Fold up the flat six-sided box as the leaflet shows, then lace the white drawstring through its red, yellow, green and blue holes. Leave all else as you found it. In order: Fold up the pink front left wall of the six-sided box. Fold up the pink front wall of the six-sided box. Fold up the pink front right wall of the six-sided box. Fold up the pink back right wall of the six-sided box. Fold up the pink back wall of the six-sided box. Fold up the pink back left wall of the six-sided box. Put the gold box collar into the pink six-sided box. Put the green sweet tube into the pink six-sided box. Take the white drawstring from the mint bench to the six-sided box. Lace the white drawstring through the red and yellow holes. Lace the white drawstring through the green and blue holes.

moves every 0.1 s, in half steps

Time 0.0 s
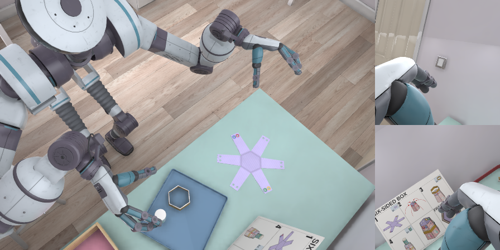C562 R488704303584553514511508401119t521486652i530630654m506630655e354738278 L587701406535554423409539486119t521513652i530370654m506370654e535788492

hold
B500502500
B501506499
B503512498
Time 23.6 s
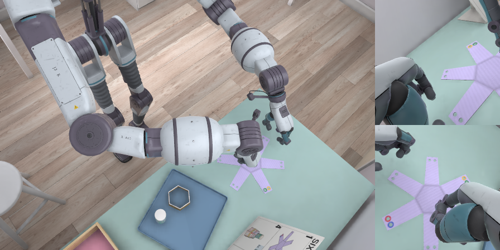C562 R558757360461583540572555458000t544595617i539631653m507550580e445693344 L604769384504600494446507584026t524474633i525409635m508446592e548726516

R508528500500500502500 Lt500504500
R510528499 Li500499500
R508520498
hold
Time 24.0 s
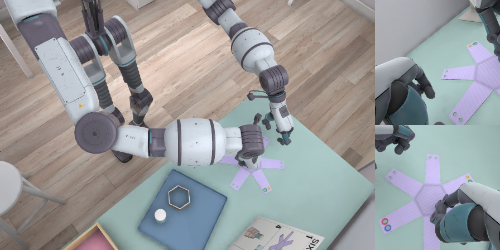C562 R560762359460582540572556458000t544595617i539631653m507550580e447695346 L604769384504600494446507584029t524476633i525408635m508446593e548727516

hold
hold
R500504502
R500508502
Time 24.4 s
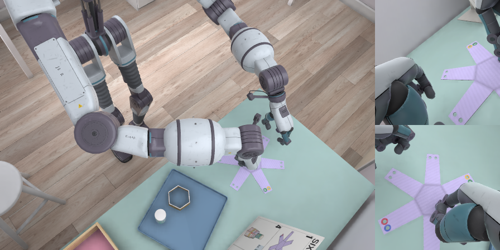C562 R560762359460582540572556458000t544595617i539631653m507550580e447695346 L604769384504600494446507584029t524476633i525408635m508446593e547726516

R500510500
R500512498
R500512500
R500512500
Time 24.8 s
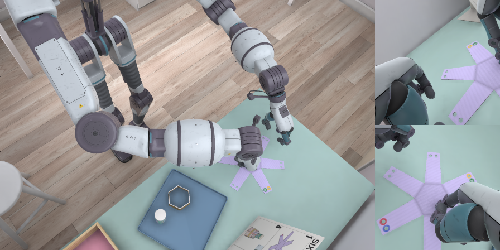C562 R560764359460582540572556458000t544595617i539631653m507550580e447696347 L604769384504600494446507584029t524476633i525408635m508446593e547726516

R500510500
R500500500
Ri501507496
Ri501507496
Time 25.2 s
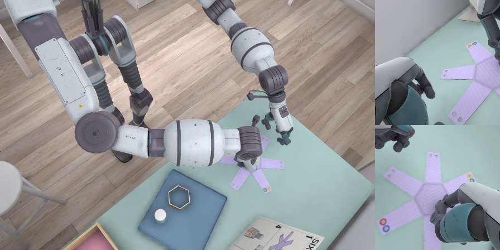C562 R560765359460582540572555458000t544595617i539631653m507550580e447696347 L604769384504600494446507584029t524476633i525408635m508446593e547727516

Ri502507495
Ri501507495
Ri501506494
Ri501505495
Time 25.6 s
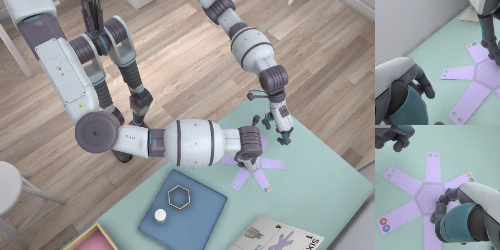C562 R560765359460582540572555458000t544596617i540636648m507550580e447696347 L604769384504600494446507584029t524476633i525408635m508446593e547727516

R498504500i501504496
R498504502i501507496
R498504502i500502500
R498506502i500501501
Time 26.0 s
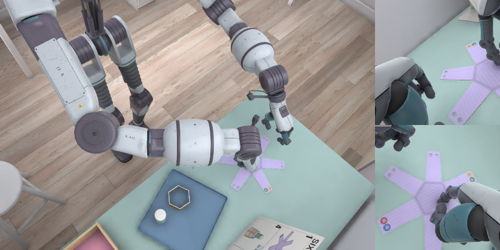C562 R560765360460583540572555458000t544596617i541639646m507550580e447696347 L604768384504600494446507584029t524476633i525408635m508446593e548726516

Ri500499501
Ri500499501
Ri499499501
Ri499499502
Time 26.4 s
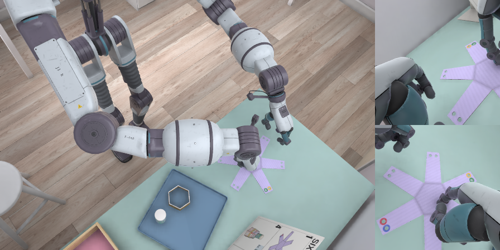C562 R560765360461583540573554458000t544596617i540638647m507550580e446697347 L604769384504600494446507584029t524476633i525408635m508446593e547726516

hold
hold
R498508502i500500501 L506512494
Ri500498501 L509526487500498500500
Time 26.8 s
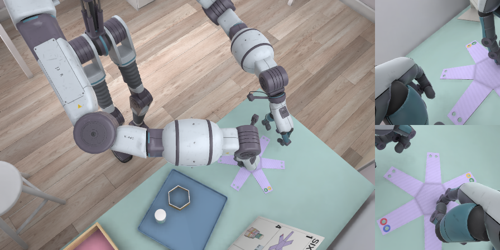C562 R560765360462584540573554457000t544596617i540637649m507550580e446697347 L604770384504600494446507584029t524476633i525408635m508446593e547727516

Ri500498501 L509532483
L509530485
L508518492
hold
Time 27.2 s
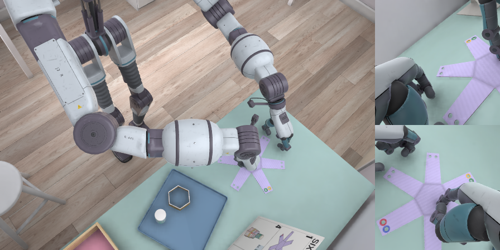C562 R560765360462584540573553457000t544596617i540636649m507550580e446697347 L606776381503600494445507583029t524476633i525408635m508446593e546728512

R496506500i500499501
hold
Ri500498501
L500504498
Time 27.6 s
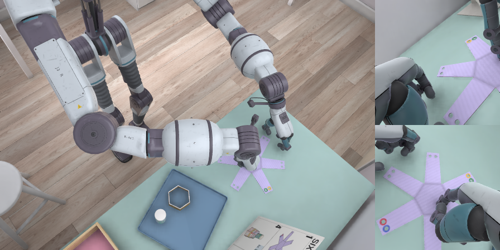C562 R560765359462583540573554457000t544596617i540637649m507550580e446697347 L606775381504600494445507583029t524476633i525408635m508446593e546728512

L500508498
L500512500
Ri499498501 L500512500
L500512500
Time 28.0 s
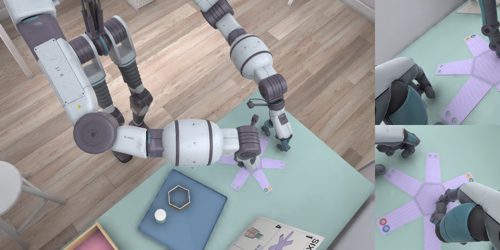C562 R560765359462583540573554458000t544596617i540637650m507550580e446697347 L606778381504600494445507583029t524476633i525408635m508446593e546728512

L502510500
R498508502 L500500500
Ri499497501
hold
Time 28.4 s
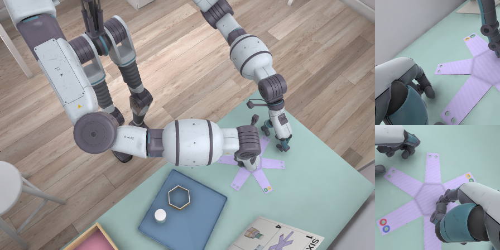C562 R560765359462584540573554458000t544596617i540636650m507550580e446697347 L606778381504600494445507583029t524476633i525408635m508446593e546728512

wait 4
L502500500
hold
hold
hold
L500502496
L498502494
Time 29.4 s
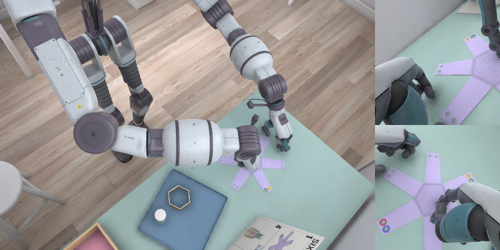C562 R560765359462583540573554458000t544596617i540636650m507550580e446697347 L606778381504600494445507583029t524476633i525408635m508446593e546728512

L495502490
L493502490
L500500500
Lt502500500
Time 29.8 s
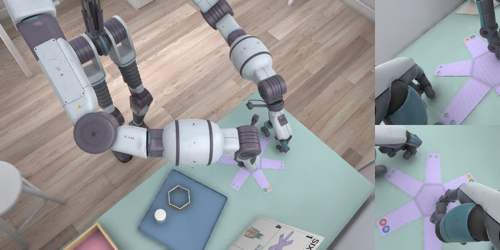C562 R560765359462583540573554457000t544596617i540635650m507550580e446697347 L605778380504600494445507583030t523477633i525408635m508446593e545729511

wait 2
Ri500499500
hold
Ri501500500
L500502498
L498502494
L496502492
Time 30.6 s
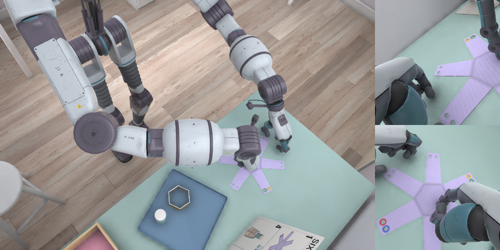C562 R560765359462583540573554457000t544596617i540636650m507550580e446697347 L605778380504600494445507583030t523477633i525408635m508446593e545729511

Lt501499499
L496498494500498500500t502499499
Ri501500500 L498496494t503499499
L498492494t504499500
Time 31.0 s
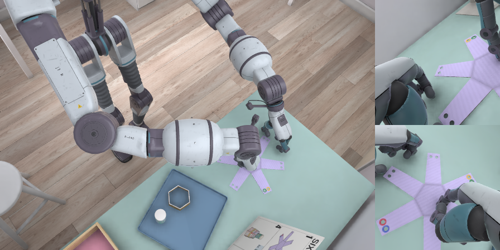C562 R560765359462583540573554457000t544596617i539635650m507550580e446697347 L605777380504600494445507583029t522476633i525408635m508446593e545729511

L496488494
Ri502501500 L496482492t505499500
L493478490500500498500t505500500
Ri502502499 L491470487494500496500
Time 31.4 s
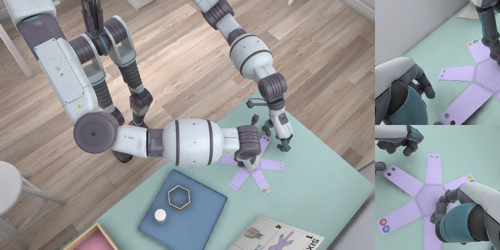C562 R560765359462583540572554457000t544596617i539634651m507550580e446697347 L604773379505600494445508583029t523476633i525408635m508446593e546728510

L487464485488498493500t505500500
L489466487484498495500t501500500
Ri502503499 L491472490482500499500t498500500
L493476490480500501500
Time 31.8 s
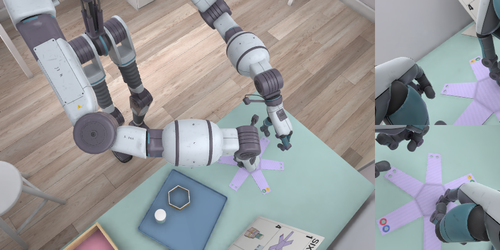C562 R560765359462583540573554457000t544596617i540635650m507550580e446697347 L602765375508598481445520581029t526476633i525408635m508446593e544730513

Ri502503499 L493480490478498501500
L491480488478500501500
L491478487476504501500
Ri502504498 L489480485474506502500
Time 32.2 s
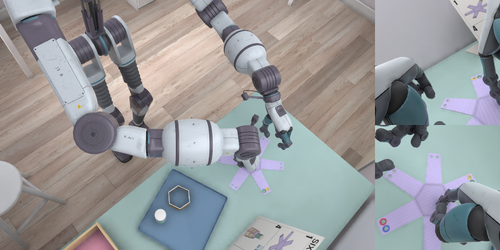C562 R560765359462583540572554457000t544596617i540635650m507550580e446697347 L600760372506594465446532578029t525476633i525408635m508446593e541732517

L489482485474504502500
L485480479472506506500
L476478467469510510500
L474480460467512512500
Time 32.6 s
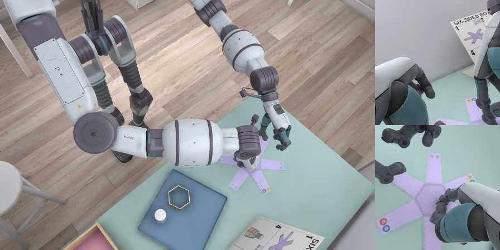C562 R560765359461583540572554457000t544596617i540636649m507550580e446697347 L595755366499584446448546572029t525476633i525408635m508446593e539733519

L473488458467514514500
L473496458469514514500
L474504460471512514500
L474504465477510509500e566442500
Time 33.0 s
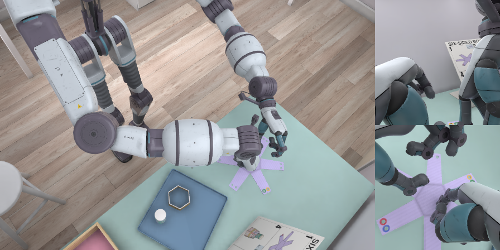C562 R560765359461583540572554457000t544596617i540635649m507550580e446697347 L588753356486570430450556566029t525476633i525408635m508446593e546727519

L485508479484506507500e576428503
Ri501504499 L495512484490502505500e584416497
L497516488492500504500e589402487
R498510504 L496512492492502504500e577410479
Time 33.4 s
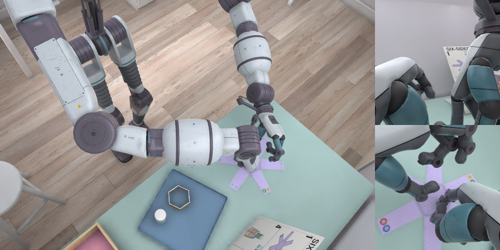C562 R560765359461583540572554457000t544596617i540636650m507550580e446697347 L586754352484564425449560562029t525476633i525408635m508446593e562711518

R498510502i502504499 L493520490494504502500e541450476
R500508502 L485530485
Ri502505498 L487528483
Ri502506498 L495520486
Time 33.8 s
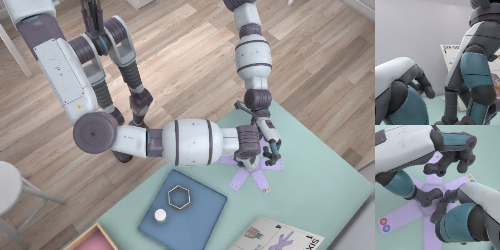C562 R560765359462583540573554457000t544596617i540635650m507550580e446697347 L584760350482562424450561561029t525476633i525408635m508446593e567706513

Ri502506497 L500512494
L500506498
Ri502507497
Ri502506498
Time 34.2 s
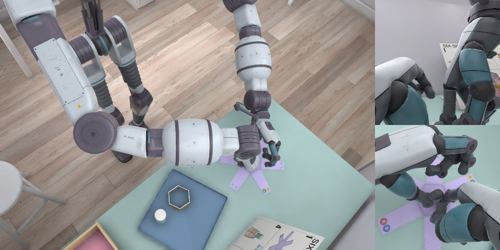C562 R560765360461583540573554457000t544596617i540636650m507550580e446697347 L583760349482562424450561561029t525476633i525408635m508446593e566706512

hold
Ri503507497
L502504498
R500510502
Ri502507496 L504504500
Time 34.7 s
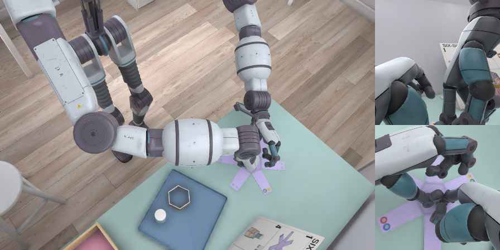C562 R560764360462583540573554457000t544596617i541637650m507550580e446697347 L583761349482562424450561562029t525476633i525408635m508446593e566706512

Lt499501500
R500508500i501506496 L502502498
R500508500i501504498
Ri500503498
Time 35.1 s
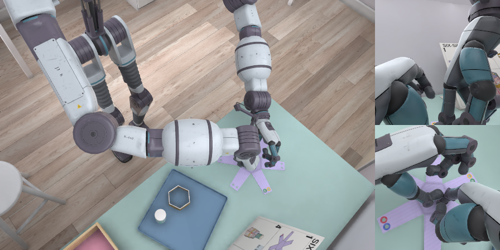C562 R560765360462583540573554457000t544596617i541638648m507550580e446697347 L584761349482562424450561562030t524477633i525408635m508446593e566706512

hold
R500508502i500503499
hold
Ri500502499
Ri500502499
Ri500502500
R498510502
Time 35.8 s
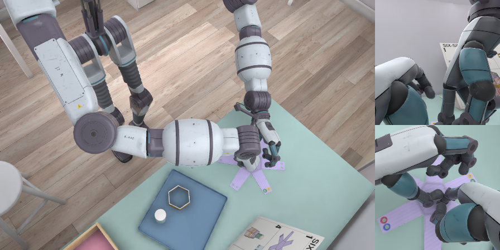C562 R560765360461583540573554458000t544596617i541638648m507550580e446697347 L584761349482562424450561562030t524477633i525408635m508446593e566706512

Ri500501500
R498510500
hold
R498508500i500501500
hold
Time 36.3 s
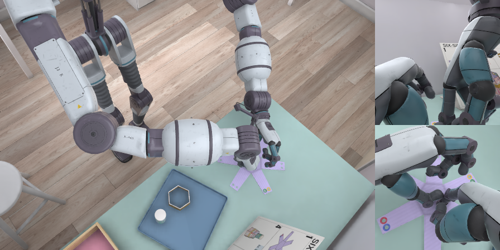C562 R560765360462584540573554458000t544596617i541637649m507550580e446697347 L584761349482562424450561562030t524477633i525408635m508446593e566706512

hold
Ri499501500
Ri499500500
L504498504502498502500
L506492508506496504500t500499500e485518519
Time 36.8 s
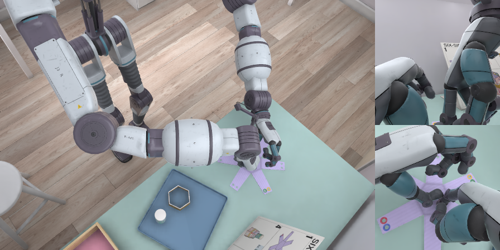C562 R560765359462583540573554458000t544596617i540637650m507550580e446697347 L584760350482563424449560562030t524477633i525408635m508446593e566707512

L496482502508500506500e463546520
L498480504508498506500e433578518
L513484515512492505500
L526478527518486507500
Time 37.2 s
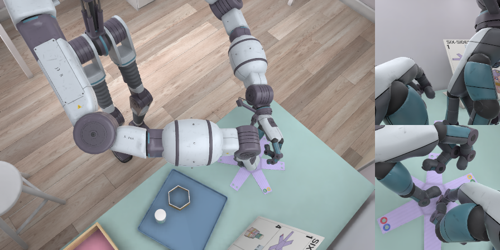C562 R560765360462583540573553458000t544596617i540637649m507550580e446697347 L585756352481568429444552565029t524476633i525408635m508446593e554720517

Ri499499500 L526468529521486509500t500501501i500499501
L522476531525484509500
L518480531527484510500t500502502i499499502
L512494533529484512500t500501502
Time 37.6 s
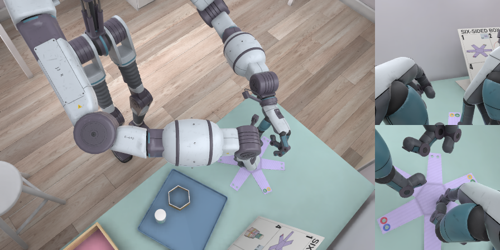C562 R560765360462583540573554458000t544596617i540637649m507550580e446697347 L590752360483579441433535566031t524477635i524406637m508446593e542731516

Ri499499501 L508502532529484510500t500501503i499499503
L506508530529484510500t500501502
R496510502 L506508530529484512500t499501502i499499502
Ri499498501 L506508530531484512500t498501502i499499502
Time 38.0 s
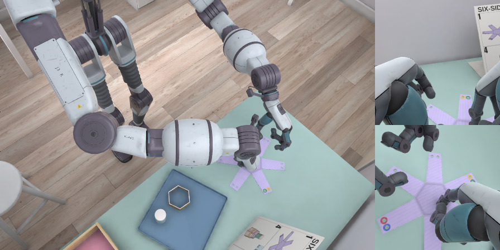C562 R560765360462584540573553458000t544596617i540637650m507550580e446697347 L592754368482588456423515562033t523479638i523405639m508446593e541732515

R498508500 L506506530529486510500t498501503
L505506524525488509500t499501502i500499502
R496510502 L503506518520490507500i500499501
R496508502 Lt501501500
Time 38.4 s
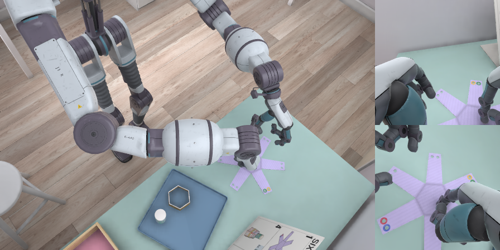C562 R560765360462584540573553458000t544596617i540636650m507550580e446697347 L593755374480593468417501556035t522480640i523404642m508446593e543731513

L500500500504500502500
Ri500498500 L500502498
hold
hold
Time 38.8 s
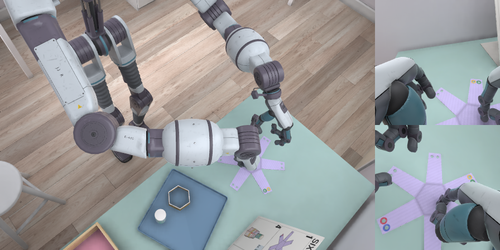C562 R560765360462583540573554458000t544596617i540636649m507550580e446697347 L593755374479593469417500556036t523481640i523404642m508446593e543730512

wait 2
L498500500
hold
Ri499497502
hold
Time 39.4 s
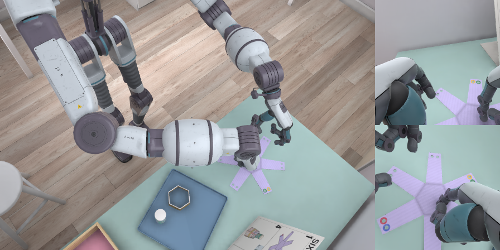C562 R560765360462583540573554458000t544596617i540636649m507550580e446697347 L592755374479593469417500556036t523481640i523404642m508446593e543730512

hold
L510508503506508494500t500499499i500501499
L521516509509516487500t501498497i501502497
Ri499498501 L531520512511520483500t500497499i500502500m500500499
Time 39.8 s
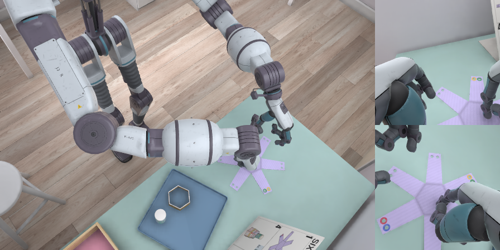C562 R560765360462584540573554458000t544596617i540636650m507550580e446697347 L594756375481594472420501560035t523480639i523404641m508446593e545729513

L533524516513524481500t500499498i500501498m500500499
Ri499498500 L533526516515526479500t500499500i500501499
Ri500499500 L533526516515526479500t501496499i501505498m500500498
L531524514513524479500t501499497i501501497m500500501
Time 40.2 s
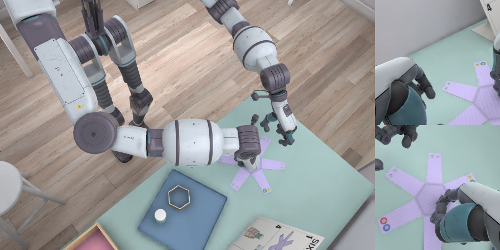C562 R560765360462584540573554458000t544596617i540636650m507550580e446697347 L602762379493599486434506575031t523477637i524407639m508446592e551723515

Ri499498501 L527526514513524481500t500497499i500502499m500500499
L523528509509520485500t500501498i500498498m500500502
L516532505507514490500t500500501i500501500m500500501
L506540502t501496499i501504498m500500498
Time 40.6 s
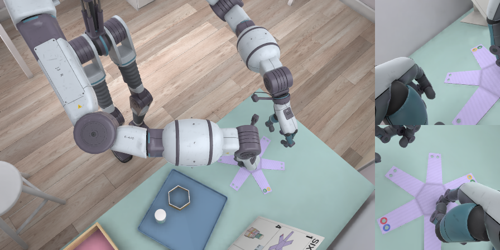C562 R560765360462583540573554458000t544596617i540636650m507550580e446697347 L607768381503600494446507584029t524476635i524408636m508446593e554720515

L500540498t500500499i500500499m500499500
Ri500498500 L500528498t500498499i500502499m500500498
Lt500503498i500497499m500500502
L500502500i500498500
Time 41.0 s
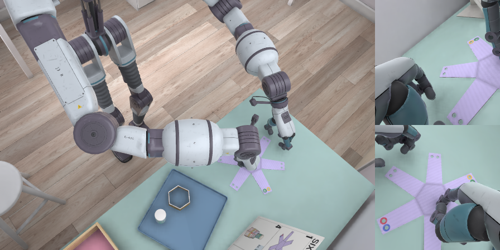C562 R560765360462584540573553458000t544596617i540636649m507550580e446697347 L607774381503600495447506584026t524474635i525410635m509445591e553721514

Lt500502499
R496508502i499497501
hold
Ri499496502 L498506498
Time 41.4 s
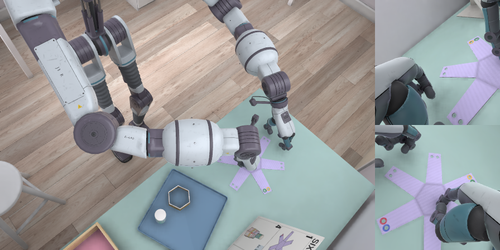C562 R560765360462583540573554458000t544596617i540635649m507550580e446697347 L607774381503600494447507584029t524476633i525408635m508445593e553722514

L496518496
L496522496500502498500
Ri499498501 L498518496
Ri499499501 L500510498
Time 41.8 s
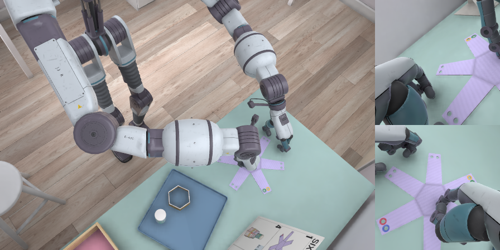C562 R560765360462583540573554458000t544596617i540635650m507550580e446697347 L606777380504600494448507585029t524476633i525408635m508445593e552723514

hold
hold
hold
Ri499500500 L498500496
